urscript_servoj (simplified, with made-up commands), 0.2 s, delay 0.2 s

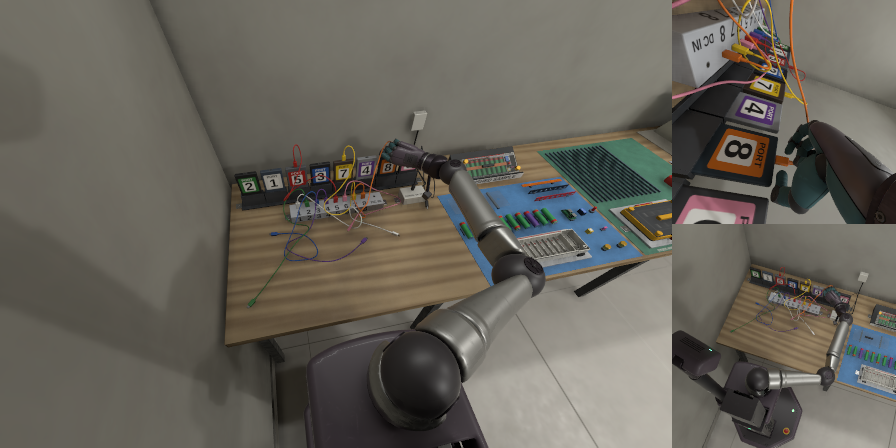R joints 65 103 96 63 -21 42 -155, 751 -205 166, 96 5 -28, 2 97 23, 13, tips 16 27 106, 17 67 107, 7 43 70, -10 42 60, -22 39 55. Torso joints 681. Base. Camera 16 137 760, 60 -12 -79, -19 -98 0
servoj([1.1363, 1.8009, 1.6789, 1.0945, -0.3633, 0.7303, -2.7108])
rq_move(219)
set_thumb([0.016, 0.027, 0.106])
set_index([0.017, 0.067, 0.107])
set_middle([0.007, 0.043, 0.070])
set_ring([-0.010, 0.042, 0.060])
set_little([-0.022, 0.039, 0.055])
set_torso([0.681])
set_base([0.000, 0.000, 0.0000])

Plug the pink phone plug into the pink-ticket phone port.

servoj([1.2924, 1.6905, 1.5816, 1.3284, -0.3657, 0.6401, -2.5238])
rq_move(222)
set_thumb([0.018, 0.028, 0.106])
set_index([0.018, 0.066, 0.107])
set_middle([0.007, 0.043, 0.073])
set_ring([-0.010, 0.040, 0.065])
set_little([-0.021, 0.039, 0.058])
